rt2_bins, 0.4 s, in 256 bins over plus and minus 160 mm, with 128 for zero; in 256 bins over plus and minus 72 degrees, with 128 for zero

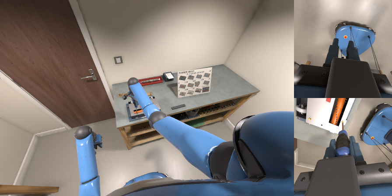R 664 -83 1063, 0 0 -100, -84 -54 0, 30. L 415 235 1005, 0 0 -100, 0 -100 0, 22. Base. Head -16 49. Camera 106 -21 1766, 63 -18 -76, -28 -96 0

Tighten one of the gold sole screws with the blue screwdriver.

0 129 129 129 128 128 216 255 128 128 128 128 128 128 196 128 128 128 128 128
